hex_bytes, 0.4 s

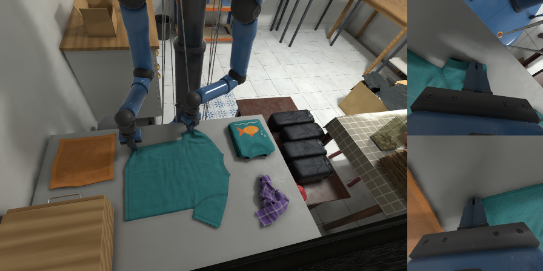R -260 885 541, 0 100 -1, 98 0 22, 4. L 16 885 678, 0 100 0, 73 1 68, 3. Base. Camera 900, 8 81 59, 99 -10 0

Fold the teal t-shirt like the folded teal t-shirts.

80282B800800800800F38800800800800800800FDE800800800
